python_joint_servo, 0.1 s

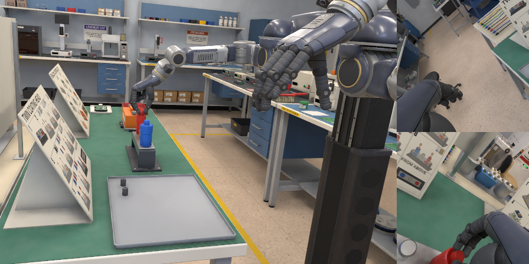R joints 89 90 -96 95 76 -49 22, 476 -462 1027, 0 0 -100, 99 -17 0, 10, tips 15 34 124, 24 59 125, 6 58 125, -10 43 56, -22 42 51. L joints 94 88 -46 112 94 -96 18, 361 380 1226, 0 0 -100, -100 0 0, 96, tips 15 12 123, 21 -106 124, 4 -106 125, -13 -107 122, -28 -104 102. Torso joints 645. Base. Camera 664 867 1314, -29 -92 -26, -96 28 8
right.servo_j([1.554, 1.562, -1.672, 1.664, 1.328, -0.854, 0.379])
right.gripper.move(0.010)
right.move_thumb(0.015, 0.034, 0.124)
right.move_index(0.024, 0.059, 0.125)
right.move_middle(0.006, 0.058, 0.125)
right.move_ring(-0.010, 0.043, 0.056)
right.move_little(-0.022, 0.042, 0.051)
left.servo_j([1.643, 1.542, -0.800, 1.960, 1.639, -1.681, 0.315])
left.gripper.move(0.096)
left.move_thumb(0.015, 0.012, 0.123)
left.move_index(0.021, -0.106, 0.124)
left.move_middle(0.004, -0.106, 0.125)
left.move_ring(-0.013, -0.107, 0.122)
left.move_little(-0.028, -0.104, 0.102)
torso.move(0.645)
base.move(0.000, 0.000, 0.000)

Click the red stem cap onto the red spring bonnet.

right.servo_j([1.549, 1.550, -1.683, 1.658, 1.314, -0.847, 0.381])
right.gripper.move(0.000)
right.move_thumb(0.017, 0.054, 0.116)
right.move_index(0.022, 0.048, 0.121)
right.move_middle(0.006, 0.049, 0.120)
right.move_little(-0.021, 0.041, 0.051)
left.servo_j([1.639, 1.544, -0.802, 1.959, 1.638, -1.680, 0.317])
